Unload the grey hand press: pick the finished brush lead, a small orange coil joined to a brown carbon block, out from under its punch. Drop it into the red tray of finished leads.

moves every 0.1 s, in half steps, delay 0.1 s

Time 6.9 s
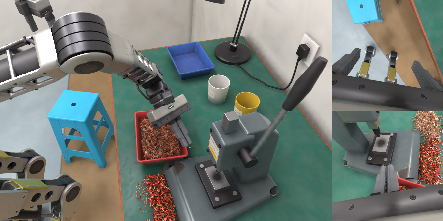C547 R506645355549564441423500436002e462555343 L396608439500600500583500445110e329565464

R431520575500476500500e497508542
R437528569500480500500e502526536
R446536558500486502500
R461534543500492502500
R476526528e489508545
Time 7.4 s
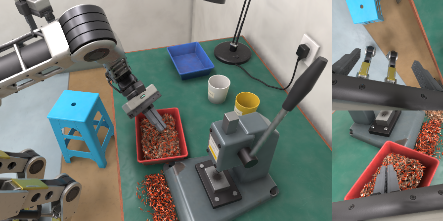C547 R490652372558564449434500425002e461560356 L396608439500600500583500444110e329565464

R489516513e488500533
R496506504
hold
hold
hold
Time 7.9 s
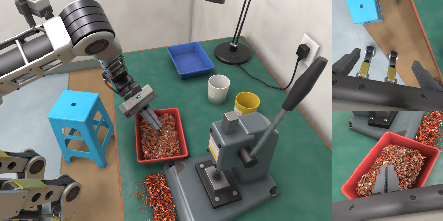C547 R488654373558564450434500425002e460560360 L396608439500600500583500445110e329565464

R500500500500500500522
hold
hold
hold
R498494502
R492482507502500502500e507496479
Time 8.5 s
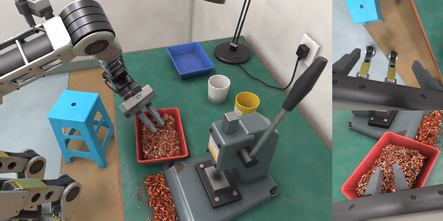C547 R488654373558564450434500425024e459559360 L396608439500600500583500445110e329565464

R483464515506500506512e510488463
R475450522509500511500e503472460
R470444526511500513533
R468442528511500513500
R472452524509500509508
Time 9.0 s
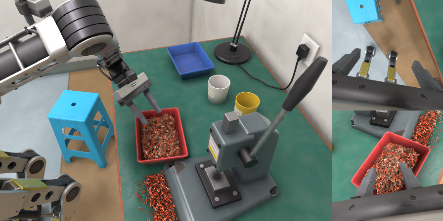C547 R482642379552572455435500424062e460552351 L396608439500600500583500445110e329565464

R477466520507500508500
R487482511
R496492504
hold
R500500500
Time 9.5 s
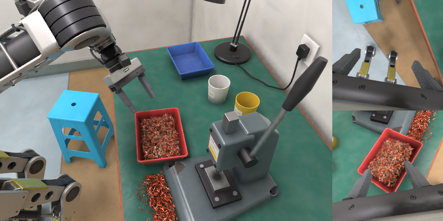C547 R478636382549576458435500424071e459549349 L396608439500600500583500445110e329565464

hold
hold
hold
hold
hold
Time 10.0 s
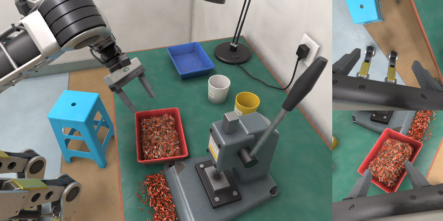C547 R478636382549576458435500424071e459549349 L396608439500600500583500445110e329565464

hold
hold
hold
hold
hold
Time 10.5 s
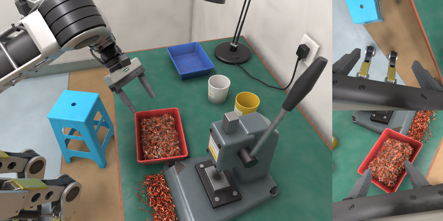C547 R478636382549576458435500424071e459549349 L396608439500600500583500445110e329565464

hold
hold
hold
hold
hold
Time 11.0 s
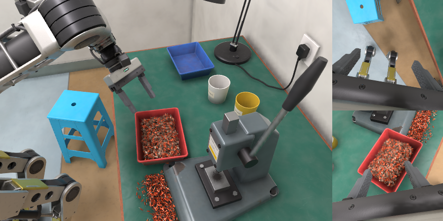C547 R478636382549576458435500424071e459549349 L396608439500600500583500445110e329565464

hold
hold
hold
hold
hold
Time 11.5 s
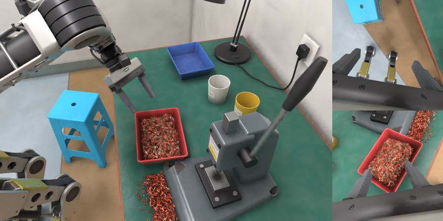C547 R478636382549576458435500424071e459549349 L396608439500600500583500445110e329565464

hold
hold
hold
hold
hold
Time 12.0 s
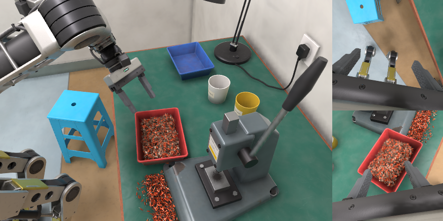C547 R478636382549576458435500424071e459549349 L396608439500600500583500445110e329565464

hold
hold
hold
hold
hold
hold
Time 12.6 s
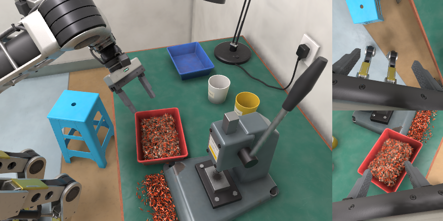C547 R478636382549576458435500424071e459549349 L396608439500600500583500445110e329565464

hold
hold
hold
hold
hold
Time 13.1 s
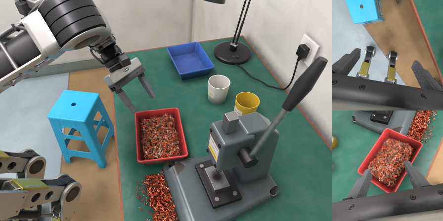C547 R478636382549576458435500424071e459549349 L396608439500600500583500445110e329565464

hold
hold
hold
hold
hold
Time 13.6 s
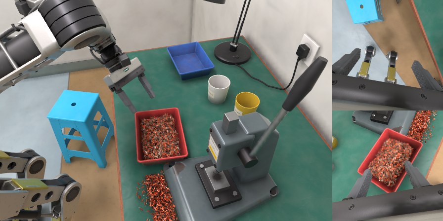C547 R478636382549576458435500424071e459549349 L396608439500600500583500445110e329565464

hold
hold
hold
hold
hold
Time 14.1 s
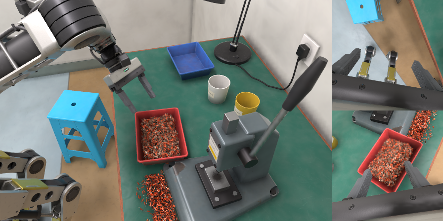C547 R478636382549576458435500424071e459549349 L396608439500600500583500445110e329565464

hold
hold
hold
hold
hold
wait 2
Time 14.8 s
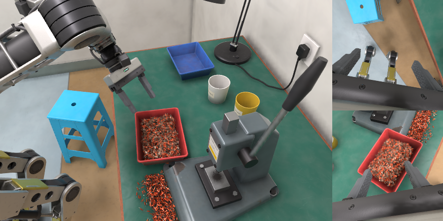C547 R478636382549576458435500424071e459549349 L396608439500600500583500445110e329565464

hold
hold
hold
hold
hold
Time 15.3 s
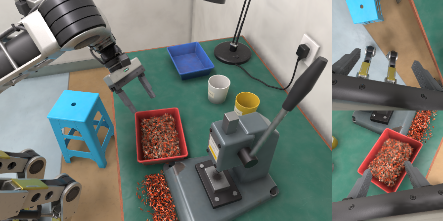C547 R478636382549576458435500424071e459549349 L396608439500600500583500445110e329565464

hold
hold
hold
hold
hold
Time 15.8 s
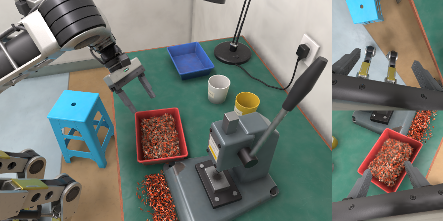C547 R478636382549576458435500424071e459549349 L396608439500600500583500445110e329565464

hold
hold
hold
hold
hold
hold
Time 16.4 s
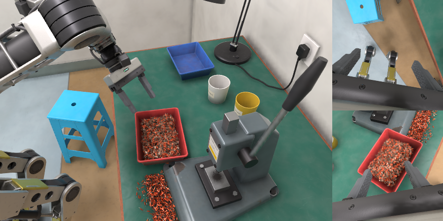C547 R478636382549576458435500424071e459549349 L396608439500600500583500445110e329565464

hold
hold
hold
hold
hold
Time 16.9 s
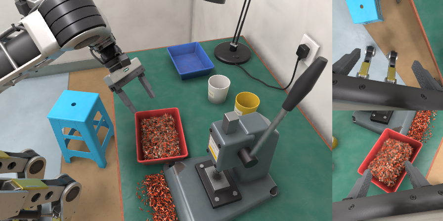C547 R478636382549576458435500424071e459549349 L396608439500600500583500445110e329565464

hold
hold
hold
hold
hold
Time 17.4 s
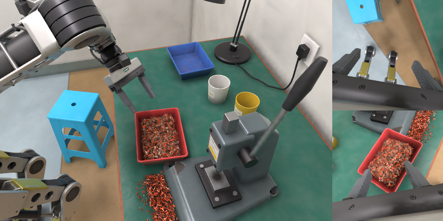C547 R478636382549576458435500424071e459549349 L396608439500600500583500445110e329565464

hold
hold
hold
hold
hold
hold
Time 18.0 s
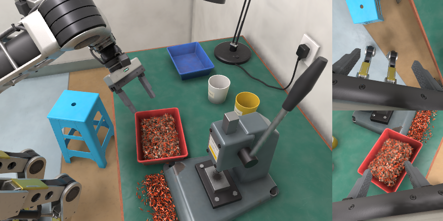C547 R478636382549576458435500424071e459549349 L396608439500600500583500445110e329565464

hold
hold
hold
hold
hold
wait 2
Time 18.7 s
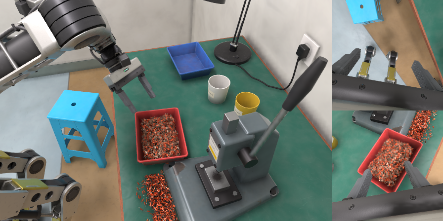C547 R478636382549576458435500424071e459549349 L396608439500600500583500445110e329565464

hold
hold
hold
hold
hold
